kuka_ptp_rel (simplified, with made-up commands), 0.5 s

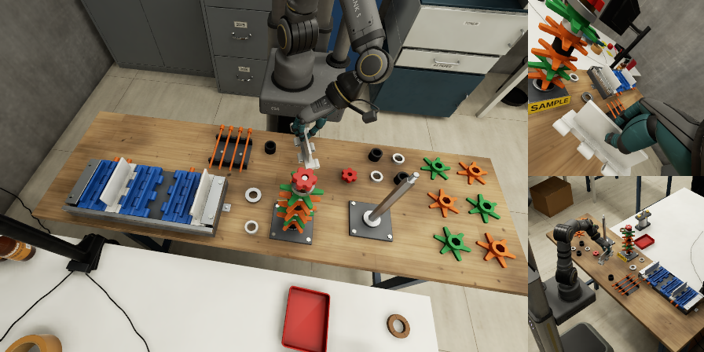R joints -31 4 0 121 -42 72 123, 388 59 142, 2 -7 -100, 30 -95 7, 1, tips 13 34 103, 18 48 106, 4 48 104. Torso joints 494. Base. Camera 818 16 652, -50 -8 -86, -15 99 0

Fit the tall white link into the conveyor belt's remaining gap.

PTP_REL {A1 5.10, A2 -4.84, A3 -4.57, A4 5.24, A5 -3.78, A6 -4.47, A7 -3.77}
GRIP(0.0)
